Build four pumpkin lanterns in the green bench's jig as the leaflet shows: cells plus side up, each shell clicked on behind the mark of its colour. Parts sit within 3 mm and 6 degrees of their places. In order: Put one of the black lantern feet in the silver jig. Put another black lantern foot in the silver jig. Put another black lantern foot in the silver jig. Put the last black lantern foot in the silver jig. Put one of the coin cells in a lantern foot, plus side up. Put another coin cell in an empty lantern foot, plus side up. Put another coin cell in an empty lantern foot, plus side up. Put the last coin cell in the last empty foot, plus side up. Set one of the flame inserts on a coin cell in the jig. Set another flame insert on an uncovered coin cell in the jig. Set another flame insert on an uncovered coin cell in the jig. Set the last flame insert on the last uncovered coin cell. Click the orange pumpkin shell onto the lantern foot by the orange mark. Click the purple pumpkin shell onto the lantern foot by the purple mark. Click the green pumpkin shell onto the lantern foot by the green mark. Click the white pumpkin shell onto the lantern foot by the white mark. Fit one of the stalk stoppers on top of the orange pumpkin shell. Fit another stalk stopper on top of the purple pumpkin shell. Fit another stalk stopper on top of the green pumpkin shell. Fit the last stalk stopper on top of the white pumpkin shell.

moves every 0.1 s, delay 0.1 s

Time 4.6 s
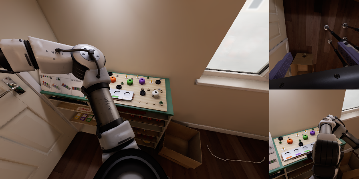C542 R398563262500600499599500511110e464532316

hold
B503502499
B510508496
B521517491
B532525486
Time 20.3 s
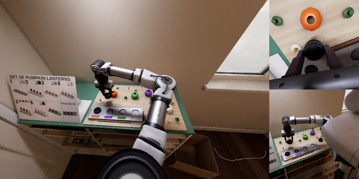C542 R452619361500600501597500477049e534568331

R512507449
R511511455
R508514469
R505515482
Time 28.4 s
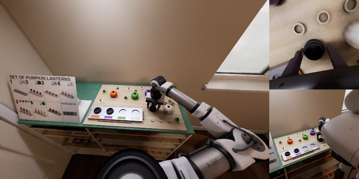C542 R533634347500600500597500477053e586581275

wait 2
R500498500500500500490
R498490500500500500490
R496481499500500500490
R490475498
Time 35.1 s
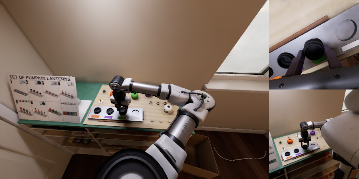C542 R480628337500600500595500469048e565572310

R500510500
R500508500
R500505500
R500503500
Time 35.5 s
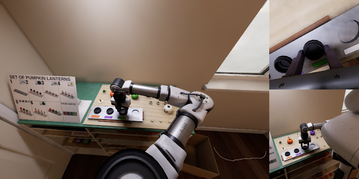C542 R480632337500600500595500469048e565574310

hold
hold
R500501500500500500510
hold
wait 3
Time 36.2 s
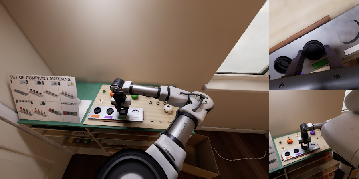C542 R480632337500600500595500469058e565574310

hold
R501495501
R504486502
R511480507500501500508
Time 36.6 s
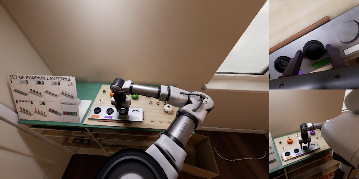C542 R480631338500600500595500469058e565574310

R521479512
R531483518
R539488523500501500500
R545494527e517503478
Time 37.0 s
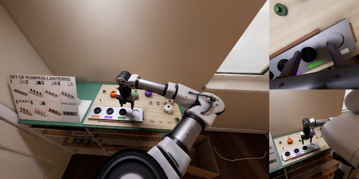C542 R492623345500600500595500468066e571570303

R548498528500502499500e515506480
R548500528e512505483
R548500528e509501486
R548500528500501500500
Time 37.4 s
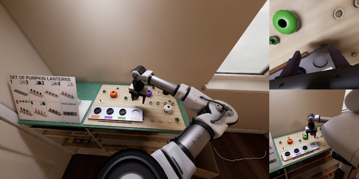C542 R509623355500600500594500466066e575573297

R548500528501502500500
R548500528501502499500
R548500528
R548500528500501499500
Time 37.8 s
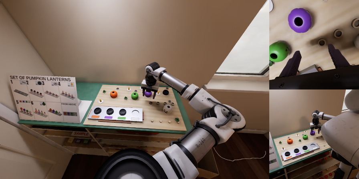C542 R529623367500600500593500464066e578573293

R549500528500502500500
R548500528
R548500528501502499500
R546502528
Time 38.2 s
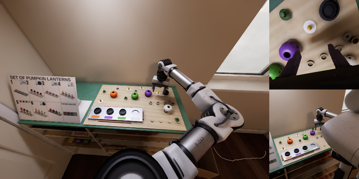C542 R551624380500600500592500462066e577572295

R544504527
R536508522500501499500
R524512515
R512511508
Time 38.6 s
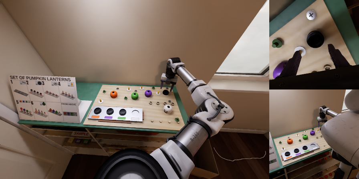C542 R565626389500600499592500460066e574573299

R504506503501500500500
hold
hold
hold
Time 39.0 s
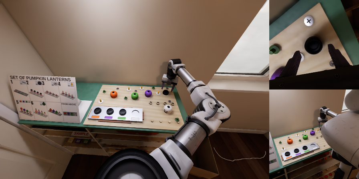C542 R567628390500600500592500460066e573574301

R499505500
R498511500
R499515500
R500515500
R500511500
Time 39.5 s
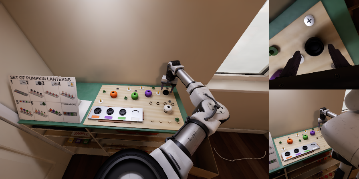C542 R566633390500600500592500460066e573577301

R500507500
R500503500
hold
hold
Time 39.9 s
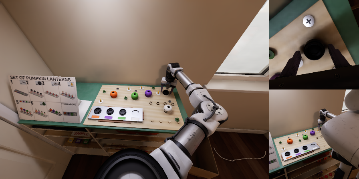C542 R566635390500600500592500460066e573578301

R499500500500500500475
hold
hold
hold
hold
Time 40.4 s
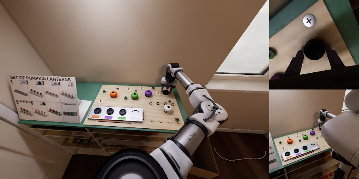C542 R566635390500600500592500460049e573578301

hold
R500494499500500500490
R498484498500500500490
R494475495500500500490e502491497
R488472490e504491494
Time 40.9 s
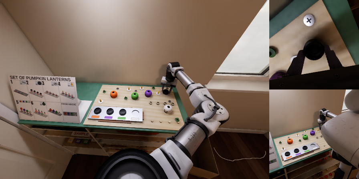C543 R566633389500600500592500460048e574576300

R481475485
R474480480
R468488474
R462493470
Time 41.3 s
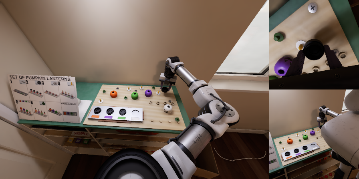C542 R559622384500600500592500460048e576572296

R458497466
R456499465
R455500465
R455500465
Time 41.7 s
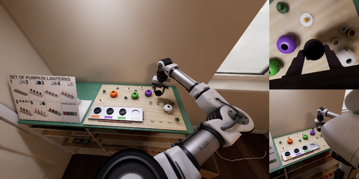C542 R543619370501600501592499460048e580571289

R455500464
R455500464
R454501464
R454502464
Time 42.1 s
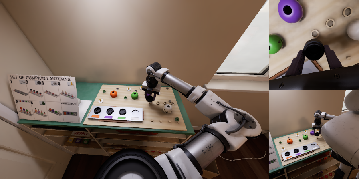C542 R525619355501600501592499460048e581570287

R456505466
R460508468500500501500
R468513475
R479516484
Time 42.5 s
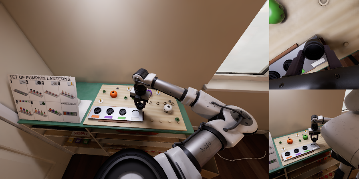C542 R507621341501600501592499460048e580569290

R490514492
R497507497
hold
hold
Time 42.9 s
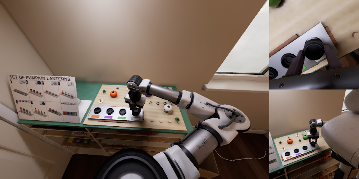C542 R502626336500600500592500460048e579572291

R500502500
R500505500
R500508500
R500509501
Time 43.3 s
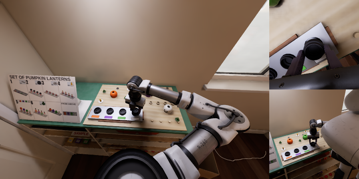C542 R502627336500600500592500460048e579572291

R500510500
R500510500
R500508500
R500505500
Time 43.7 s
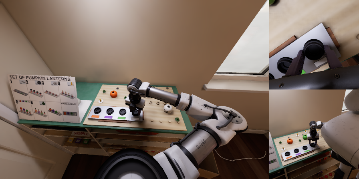C542 R502631336500600500592500460048e579574291

R500503500
hold
hold
R500502500500500500510
hold
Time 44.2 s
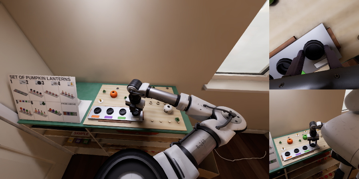C542 R502632337501600500592500460048e579574292

hold
hold
R500494501
R500485504e499498502
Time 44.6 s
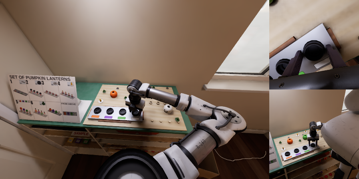C542 R502632336501600500592500460058e579575292

R500479510500500500480e496494506
R500478519
R501483531
R501489541
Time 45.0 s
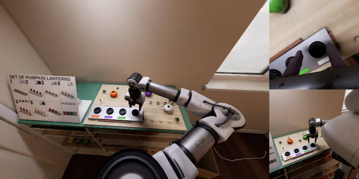C542 R502624342500600500592500460049e578572294

R501495548
R501499551
R501501553
R501501553
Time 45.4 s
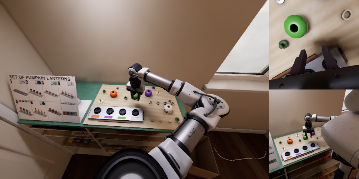C542 R502622362500600500592500460038e571570303

R501501553
R501501553
R501505550
R501511543
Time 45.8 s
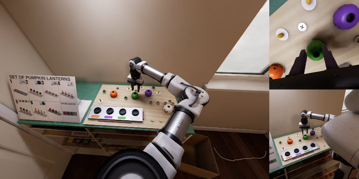C542 R502623386500600499592500460038e558570317

R501516531
R501518518
R501515508
hold
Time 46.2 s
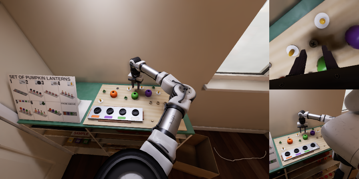C542 R502630394500600499592500460038e553573321

hold
R500500500
hold
R500502501
R500506501
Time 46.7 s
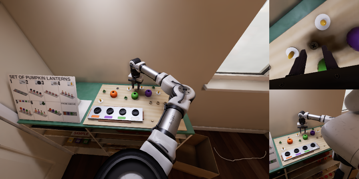C542 R502630395500600500592500460038e553574321

R500510500
R500513500
R500514500
R500512500
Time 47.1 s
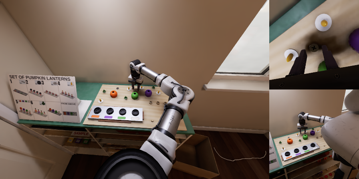C542 R502634395500600500592500460038e553575321

R500508500
R500505500
hold
hold
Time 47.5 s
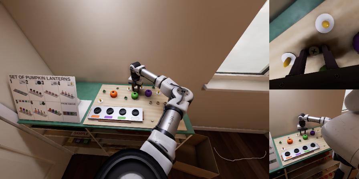C542 R502637395500600500592500460038e553577321

R500502500500500500478
hold
hold
hold
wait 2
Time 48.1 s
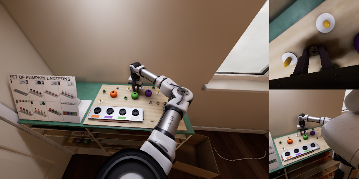C542 R502637395500600500592500460023e553577321

hold
hold
R501495499500500499490
R499484498
R494474495500500500500
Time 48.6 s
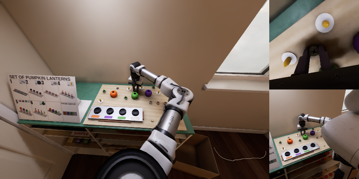C543 R502636395500600500592500460023e553577321

R488470491
R482473485
R475478480
R469485475
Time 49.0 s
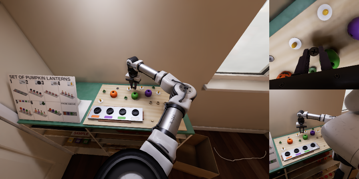C542 R496625390500600500592500460023e553571321

R462491470e497498502
R458495466
R456499464
R455500464
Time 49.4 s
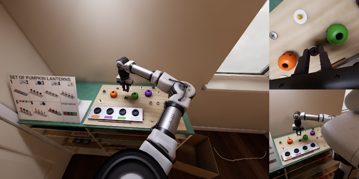C542 R479622375501600500592500460023e550569322

R455500464
R455499464
R455500463
R455500463
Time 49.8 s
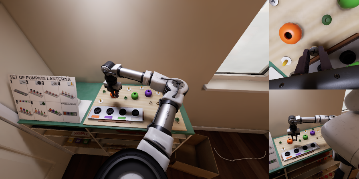C542 R463621362501600500592499460023e545568325

R455501463500500501500
R456502464
R458504466
R465507472
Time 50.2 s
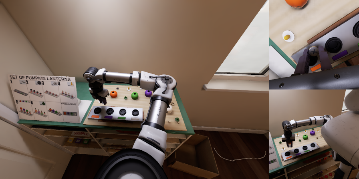C542 R445622347500600501592500460023e534567330

R476511481
R488511489
hold
R499501499
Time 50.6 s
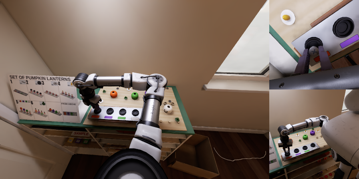C542 R436626339500600500592500460023e525568334

hold
hold
R499502500
R499504499
R499506499
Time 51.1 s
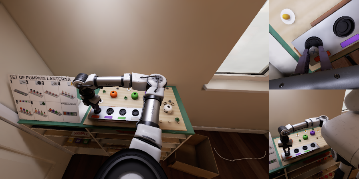C542 R436626339500600500592500460023e525569334

R500506500
R500506501
R500505500
R500504500
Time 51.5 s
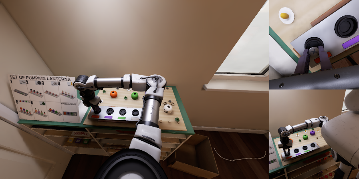C542 R436628339500600500592500460023e525570334

hold
hold
R500500500500500500510
R500500500500500500507
hold
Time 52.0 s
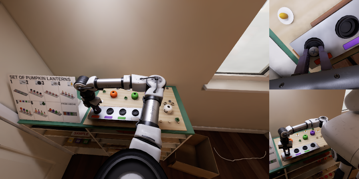C542 R436630339500600500592500460023e525570334

hold
hold
hold
R502492505
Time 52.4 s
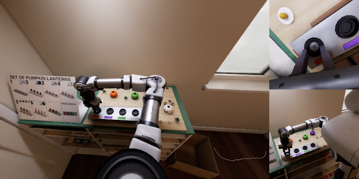C542 R436630339500600500592500460030e525570334

R505485513500500500508
R511483526
R516487537e508498497
R519492545e509501497
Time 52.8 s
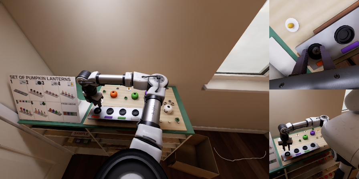C542 R439624346500600500592500460030e526568333

R520497549e506502498
R521499550e504504499
R521500550e501504500
R521501551e497500501
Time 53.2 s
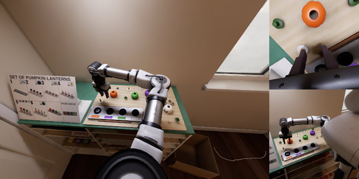C542 R447623366500600500592500460038e529569333

R521501551e494500502
R521501551
R521503550
R519508545
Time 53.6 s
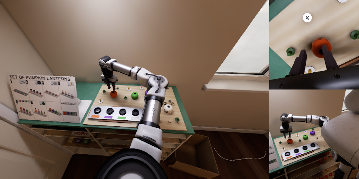C542 R455623387500600499592500460038e527569333

R515513538
R510516526
R505516514
R502510505
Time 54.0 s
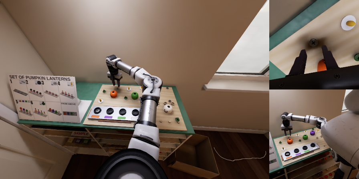C542 R461629401500600499592500460038e521573335

R500504501
hold
hold
R500504500
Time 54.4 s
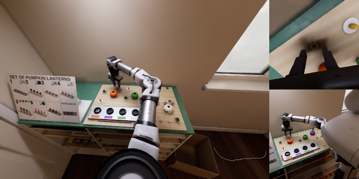C542 R461630402500600500592500460038e521573335

R500508500
R500512500
R499513500
R500512500
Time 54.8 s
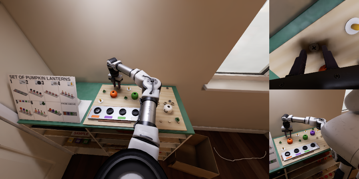C542 R461634402500600500592500460038e521575335

R500510500
R500506500
R500504500
hold
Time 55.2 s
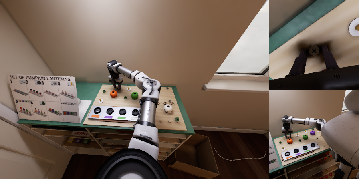C542 R461638402500600500592500460038e521577335

hold
R500500500500500500478
hold
hold
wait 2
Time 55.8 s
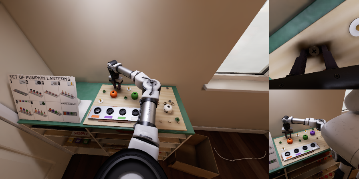C542 R461638402500600500592500460029e521577335

hold
R500499500500500500490
R500489498500500500490
R499478495
R499471488
